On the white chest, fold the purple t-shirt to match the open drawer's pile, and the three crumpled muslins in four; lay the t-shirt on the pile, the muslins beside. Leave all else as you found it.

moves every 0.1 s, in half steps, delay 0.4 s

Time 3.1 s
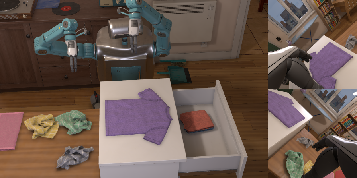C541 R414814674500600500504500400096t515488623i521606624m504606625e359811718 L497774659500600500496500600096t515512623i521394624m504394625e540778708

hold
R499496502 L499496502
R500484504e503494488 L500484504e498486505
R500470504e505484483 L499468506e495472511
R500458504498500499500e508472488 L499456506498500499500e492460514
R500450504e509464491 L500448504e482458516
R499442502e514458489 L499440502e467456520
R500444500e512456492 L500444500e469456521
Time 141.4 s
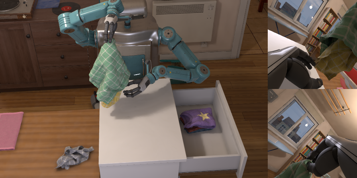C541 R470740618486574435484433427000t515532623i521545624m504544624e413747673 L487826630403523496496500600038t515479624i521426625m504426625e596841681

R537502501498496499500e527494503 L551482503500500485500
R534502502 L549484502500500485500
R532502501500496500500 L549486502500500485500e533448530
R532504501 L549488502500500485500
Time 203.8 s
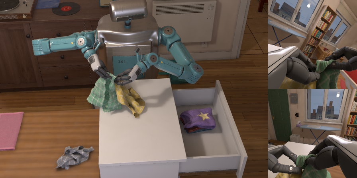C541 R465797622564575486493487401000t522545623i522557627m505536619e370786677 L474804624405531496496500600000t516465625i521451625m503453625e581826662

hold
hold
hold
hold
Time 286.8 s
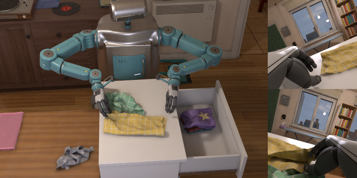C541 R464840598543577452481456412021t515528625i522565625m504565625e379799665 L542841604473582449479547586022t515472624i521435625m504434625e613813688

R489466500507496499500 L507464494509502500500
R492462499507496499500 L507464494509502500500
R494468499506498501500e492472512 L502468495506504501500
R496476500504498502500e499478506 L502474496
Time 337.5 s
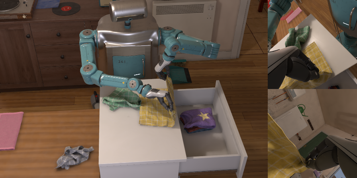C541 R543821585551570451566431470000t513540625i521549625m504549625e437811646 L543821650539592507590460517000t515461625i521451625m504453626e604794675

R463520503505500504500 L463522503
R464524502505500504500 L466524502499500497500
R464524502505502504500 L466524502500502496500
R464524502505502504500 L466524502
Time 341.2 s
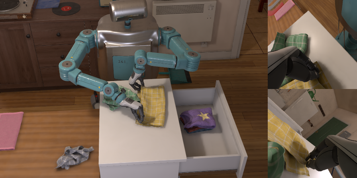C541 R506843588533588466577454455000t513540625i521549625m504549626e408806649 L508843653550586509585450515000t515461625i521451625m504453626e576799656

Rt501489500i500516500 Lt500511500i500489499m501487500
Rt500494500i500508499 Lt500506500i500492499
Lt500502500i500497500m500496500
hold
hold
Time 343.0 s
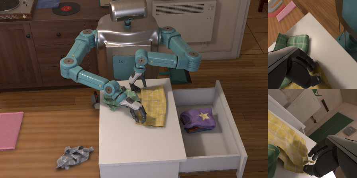C541 R505843588527592472579462451025t515527625i521567625m504567625e410801648 L508842653547588509586452516024t515473624i521434626m504434625e577799656

R473492501520500518500 L496486500498500510500
R478490501518500514500 L497488501498500510500e515494507
R482486501509502509500 L497490501
R486484502503504503500 L498492499500500504500
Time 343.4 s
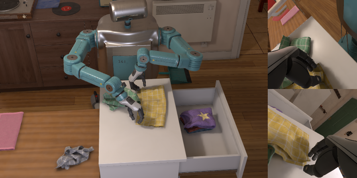C541 R500842589510599488583485446025t515527625i521567625m504567625e415795647 L507840653542590508589457516024t515473624i521434626m504434625e579800657

R484480502500506500500 L496494498500500504500
R487474501 L498494499500500504500
R489468500500504500500 L498494499498500504500
R491466500500504500500e496476505 L500496500498500504500
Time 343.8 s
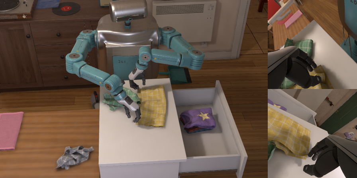C541 R495839589500600500583500444025t515527625i521567625m504567625e419793647 L506838653536593506591463517024t515473624i521434626m504434625e581799658

R493462501500504500500e498472505 L499496502498500504500
R494460499500504500500 L499496502500500504500
R496464500
R500472500500502500500 L501500498499500502500
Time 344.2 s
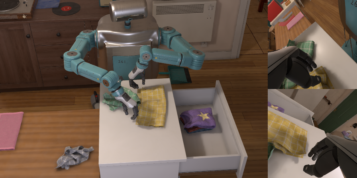C541 R492834590500600500581500441025t515527625i521567625m504567625e416790648 L505837653533594506593466517024t515473624i521434626m504434625e582799658

hold
R500496500 L500500500
hold
hold
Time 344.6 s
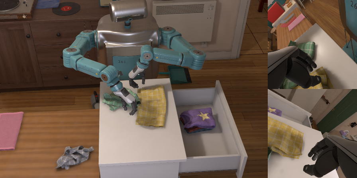C541 R491826590500600500580500440025t515527625i521567625m504567625e416785649 L505836653531595506593468517024t515473624i521434626m504434625e583799659

hold
R491502509500504500500t500498500i500502500m500502500 L502494501499496502500
R478502521500508500500 L504486500499494506500
R464500532500512500500 L506478501498490510500
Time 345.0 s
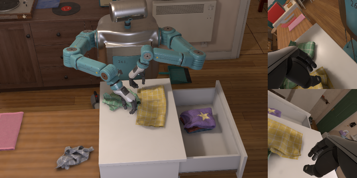C541 R491825590500600500579500439025t515527625i521567625m504567625e416785649 L505836653531595505593469517024t515473624i521434626m504434625e583799659

R456500540500514500500 L508472501497488512500
R457502542500516500500 L510470502497488512500
R458504540502516501500 L512470503497486512500
R462504540502516501500e456480526 L514470504496486514500
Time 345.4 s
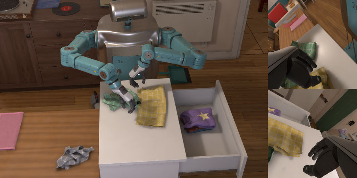C541 R488825593500600500577500436028t515526625i521568625m504568625e413784650 L506834653528596506594472520024t515473624i521434626m504434625e584799659

R465506539500516500500 L515470505496486514500
R470512537500516500500 L517470505494484513500
R471522535502516501500 L518470504494480513500
R475536532502514501500 L520472504493478515500
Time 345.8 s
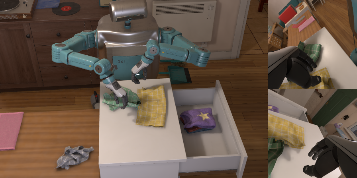C541 R479826601500600500569500428028t515525625i521569625m504569625e400781654 L508828654519598506593481530024t515473624i521434626m504434625e589798663

R479544532500514500500 L521472507494478513500
R484542526500512500500 L519476506495480511500
R488534517500510500500 L514484504497486507500
R494520508 L508492501498492504500
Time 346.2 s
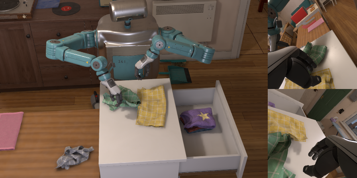C541 R472829609500600500560500420028t515525625i521569625m504569625e392779659 L511822655508600503590491542024t515473624i521434626m504434625e596796668

L502498501499498502500
hold
hold
hold
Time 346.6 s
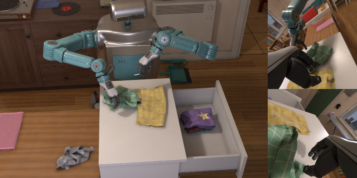C541 R469837614500600500554500416028t515525625i521569625m504569625e388782661 L514817656501600500585499553024t515473624i521434626m504434625e602795673

R502506501
R502512501
R502522501
R500528500
R502530501
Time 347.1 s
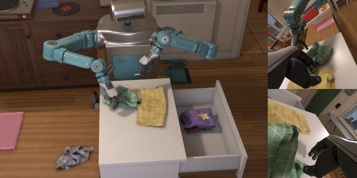C541 R469837614500600500554500416028t515525625i521569625m504569625e388782661 L514817656500600500584500554024t515473624i521434626m504434625e602795674

R502528501e504508495
R502524501e503502497
R500518500e501504498
R500510500
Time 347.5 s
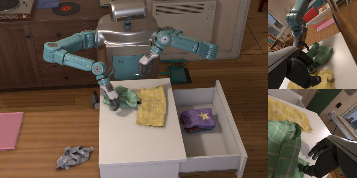C541 R469842614500600500554500416028t515525625i521569625m504569625e388784660 L514817656500600500584500554024t515473624i521434626m504434625e602795673

hold
hold
Rt501506500i500495500m500495500
hold
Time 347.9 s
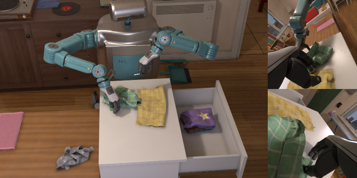C541 R470846614500600500554500416029t515525625i521569625m504569625e388785660 L514817656500600500584500554024t515473624i521434626m504434625e602795674

Ri500495500m500495500
Rt500505500i500495500m500494500
Rt500505500i500495500m500494500
Rt500505500i500494500m500494500
Rt500505500i500494500m500494500
Rt500506500i500494500m500494500
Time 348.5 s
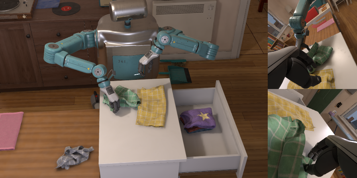C541 R470846614500600500554500416020t515529625i521564625m504564626e388785660 L514817656500600500584500554024t515473624i521434626m504434625e602795674

Rt500506500i500494500m500494500
Rt500506499i500494499m500494499
Rt501507500i500493499m500494500
Rt501505499i500496499m500499499
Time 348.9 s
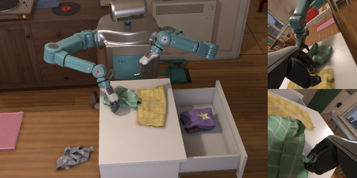C541 R470846614500600500554500416010t515533625i521558626m504558626e389785660 L514817656500600500584500554024t515473624i521434626m504434625e602795674

Rt501509497i499495498m500498498
Rt501510497i499493498m501497498
hold
hold
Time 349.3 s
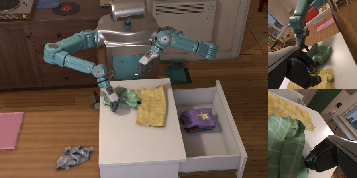C541 R470846614500600500554500416000t514537625i521553626m504551626e389785660 L514817656500600500584500554024t515473624i521434626m504434625e602795674

hold
R497500497
R494492493
R490480487
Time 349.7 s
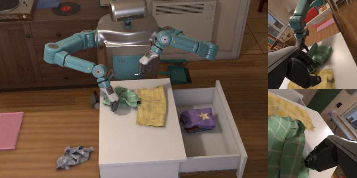C541 R470846614500600500554500416000t514538625i522552626m505550626e388785660 L514817656500600500584500554024t515473624i521434626m504434625e602795674

R490470483
R491466481
R492466479
R493468477
R495470476
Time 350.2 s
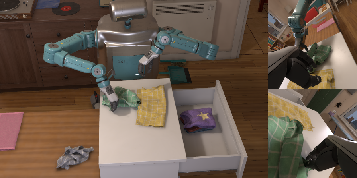C541 R469845613500600500554500416000t514538625i522551626m505550626e388785660 L514817656500600500584500554024t515473624i521434626m504434625e602795674

R496476479
R496484485
R497492492
hold
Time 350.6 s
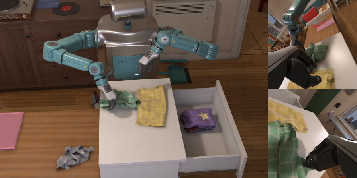C541 R467837608500600500554500416000t514538625i522551626m505550626e388783661 L514817656500600500584500554024t515473624i521434626m504434625e602795674

hold
hold
R502488496498498499500
R501474492496498498500
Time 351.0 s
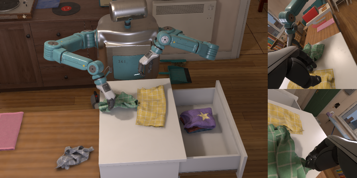C541 R466834605500600500554500416000t514538625i522551626m505550626e389782661 L514817656500600500584500554024t515473624i521434626m504434625e602795674

R504456486494496495500
R505446485492496494500e501480507
R505442485492494494500
R508442488492494494500
R509440491490494493500
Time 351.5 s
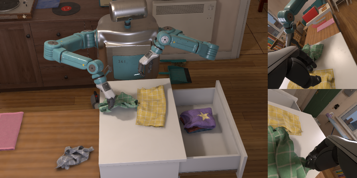C541 R466831604501600499554498416000t514538625i522551626m505550626e389781661 L514817656500600500584500554024t515473624i521434626m504434625e602795674

R509440495490494493500
R511442500489494491500
R513442501489494491500
R514442502489492491500e498482510
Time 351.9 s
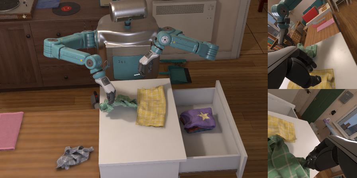C541 R468819601505600493557491419000t514538625i522551626m505550626e389778662 L514817656500600500584500554024t515473624i521434626m504434625e602795673

R518442504487492490500
R521444503487492490500
R521444503490492489500
R521442503490492489500
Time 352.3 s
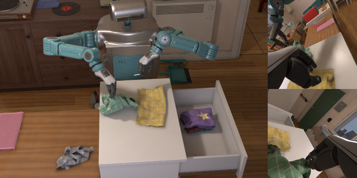C541 R470807600511598485560481422000t514538625i522551626m505550626e388776663 L514817656500600500584500554024t515473624i521434626m504434625e602795673

R521444503487492490500
R520444504487492490500
R521444507488492488500
R522446510490492489500e505488504
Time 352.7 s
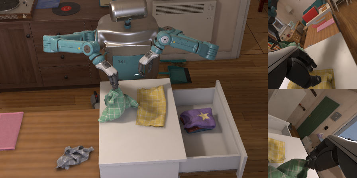C541 R475794600520595478563470428000t514538625i522551626m505550626e389773664 L514817656500600500584500554024t515473624i521434626m504434625e602795673

R521448512490492489500e504486506
R517456510491494490500
R514468508492496492500
R506484505
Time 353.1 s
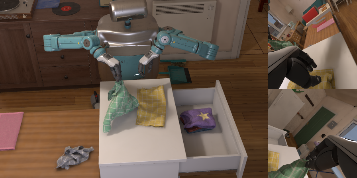C541 R479782601528591471564459435000t514538625i522551626m505550626e390771664 L514817656500600500584500554024t515473624i521434626m504434625e602795673

R503496503498498499500
R500500500
hold
hold
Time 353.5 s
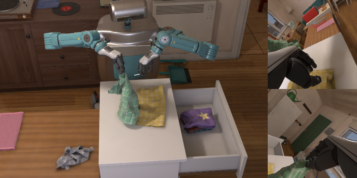C541 R483773603536587467564451441000t514538625i522551626m505550626e391769665 L514817656500600500584500554024t515473624i521434626m504434625e602795673

hold
hold
hold
hold
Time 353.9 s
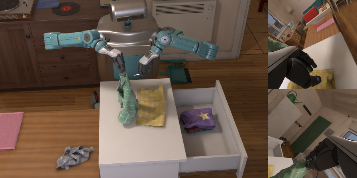C541 R484772603537587466564450442000t514538625i522551626m505550626e391769665 L514817656500600500584500554024t515473624i521434626m504434625e602795673

hold
hold
hold
hold
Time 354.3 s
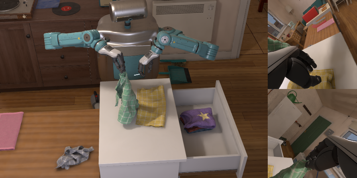C541 R484772603537587466564450442000t514538625i522551626m505550626e391769665 L514817656500600500584500554024t515473624i521434626m504434625e602795673

hold
hold
hold
hold
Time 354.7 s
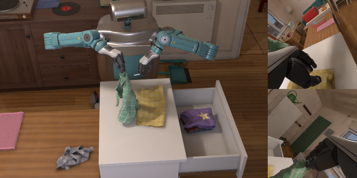C541 R484772603537587466564450442000t514538625i522551626m505550626e391769665 L514817656500600500584500554024t515473624i521434626m504434625e602795673

hold
hold
hold
hold
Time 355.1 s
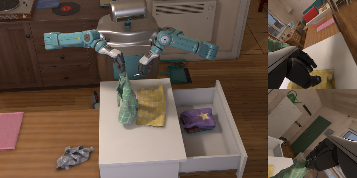C541 R484772603537587466564450442000t514538625i522551626m505550626e391769665 L514817656500600500584500554024t515473624i521434626m504434625e602795673

hold
hold
hold
hold
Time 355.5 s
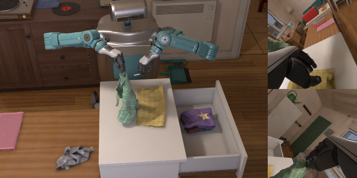C541 R484772603537587466564450442000t514538625i522551626m505550626e391769665 L514817656500600500584500554024t515473624i521434626m504434625e602795673

hold
hold
hold
hold
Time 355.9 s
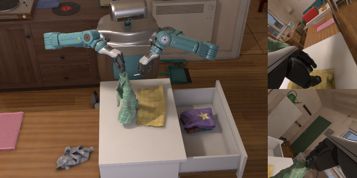C541 R484772603537587466564450442000t514538625i522551626m505550626e391769665 L514817656500600500584500554024t515473624i521434626m504434625e602795673

hold
hold
hold
L505500494500494500500t500502500i500498500m500498500
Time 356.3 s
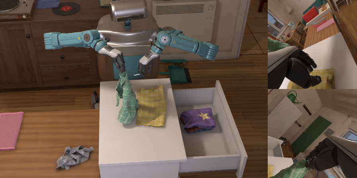C541 R484772603537587466564450442000t514538625i522551626m505550626e391769665 L514817656500600500584500554024t515473624i521434626m504434625e602795673

L512500488500488500500t500508500i500492500m500492500
L519502478500480500500t500513500i500487500m500487500
L521504472500476500500t500517500i500484500m500484500
L523506469500472500500t500518500i500483500m500483500
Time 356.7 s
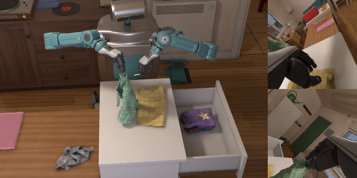C541 R484772603537587466564450442000t514538625i522551626m505550626e391769665 L514817656500600500584500554024t515473624i521434626m504434625e602795673

L523506469500472500500t500518500i500482500m500482500
L521508468498472499500t500513500e507492510
L520510465498472499500e504494506
L518512464500472500500
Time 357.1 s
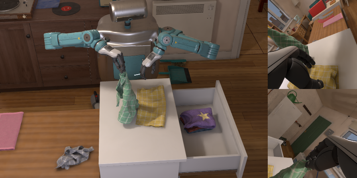C541 R484772603537587466564450442000t514538625i522551626m505550626e391769665 L518818651500600500575500566054t515487625i521419626m504419625e604795675

L516514463500474500500
L514514463500474500500
L513514462500472500500
L512518459498472499500
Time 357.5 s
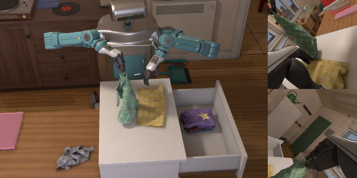C541 R484772603537587466564450442000t514538625i522551626m505550626e391769665 L522820644500600500560500580084t515503625i521404626m504404625e605795677

L511524455498472499500
L511530450500474500500
L511534450500474500500
L510536452498472499500
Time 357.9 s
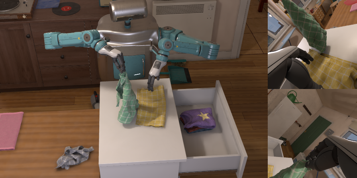C541 R484772603537587466564450442000t514538625i522551626m505550626e391769665 L525822637500600501545500589085t515503625i521404626m504403625e604796675

L508538458498472499500
L507540466500474500500
L505544474500476500500
L505548483498484499500e494516495
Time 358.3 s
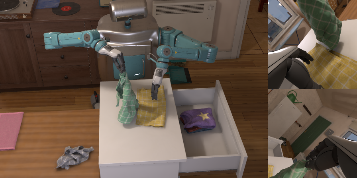C541 R484772603537587466564450442000t514538625i522551626m505550626e391769665 L527828627500600501527499596085t515503625i521404626m504403625e602798673

L504548491498490499500e498516499
L504542495
L501534498500498500500
L501518498500498500500
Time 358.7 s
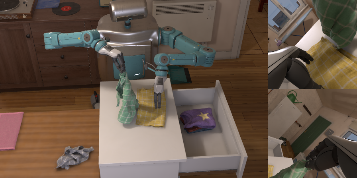C541 R484772603537587466564450442000t514538625i522551626m505550626e391769665 L529837619500600501508499600085t515503625i521404626m504403625e599802669

hold
hold
R504500500 L506502501
R511500500 L511502500500498500500
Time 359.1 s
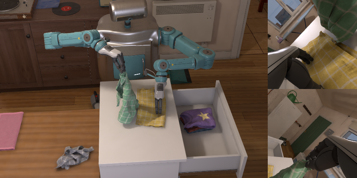C541 R484772603537587466564450442000t514538625i522551626m505550626e391769665 L530846618500600500503500600085t515503625i521404626m504403625e598806669

R519500502 L519502502
R523500502 L523500502500496500500
R524500500 L526500501502496501500
R526500501 L526500501502496501500
R526500501 L526500501500496500500
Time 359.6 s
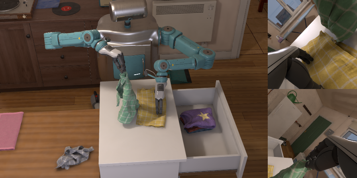C541 R485772603537587466564450442000t514538625i522551626m505550626e391769665 L530846618500600500502500600085t515503625i521404626m504403625e599806670

R525500502 L525502502500496500500
R523500502 L526502501500496500500m499500500
R524498500 L526500501500496500500
R526500501 L526500501500496500500
